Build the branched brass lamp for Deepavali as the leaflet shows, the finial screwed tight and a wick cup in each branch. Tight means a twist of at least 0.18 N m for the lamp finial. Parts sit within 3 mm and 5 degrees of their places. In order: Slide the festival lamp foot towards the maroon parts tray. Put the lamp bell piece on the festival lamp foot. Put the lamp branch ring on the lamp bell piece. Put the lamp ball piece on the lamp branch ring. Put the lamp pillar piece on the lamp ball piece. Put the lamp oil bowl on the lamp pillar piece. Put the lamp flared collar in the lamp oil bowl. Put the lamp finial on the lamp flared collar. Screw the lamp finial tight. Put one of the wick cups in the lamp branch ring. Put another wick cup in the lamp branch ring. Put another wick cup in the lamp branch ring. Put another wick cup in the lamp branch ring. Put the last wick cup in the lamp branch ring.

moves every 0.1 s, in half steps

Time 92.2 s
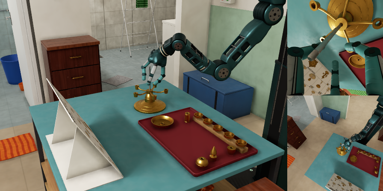C524 R501631582466594491577522440052t500465652i529517652m471517652e587619589

R530508387511460492500
R539516379511458492500
R547522378509458493500
R547524380507460493500
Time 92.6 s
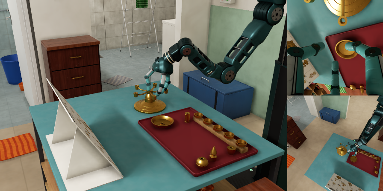C524 R510634557474596490592521467053t500465653i530517652m470517652e590619580

R549524380505460493500
R551524379505460493500
R551524379505458493500
R549524380503458493500
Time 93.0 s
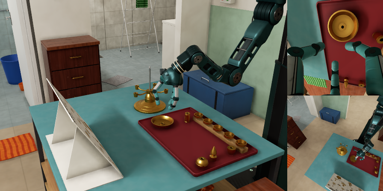C524 R520640532482598488598518496053t500465653i530517652m470517652e595619571

R549524380501458494500
R549524380501460494500
R549524380501460494500
R549524380499458494500
